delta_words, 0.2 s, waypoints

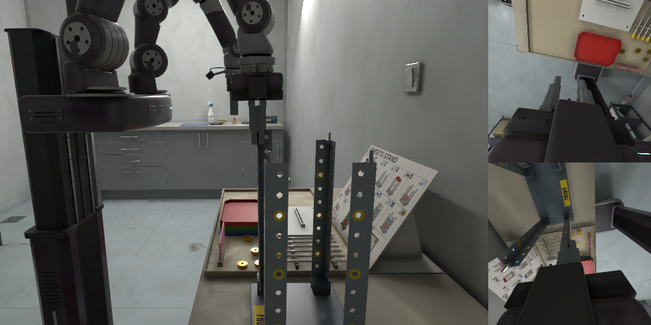R 26 81 641, 1 100 0, -100 1 1, 2. L -38 57 1231, 0 100 0, 0 0 -100, 34. Base. Camera 444, 0 20 98, 100 1 0

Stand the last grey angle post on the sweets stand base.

R right 1 down 13 near 1 tipleft 1 close 2 L right 0 B500500500
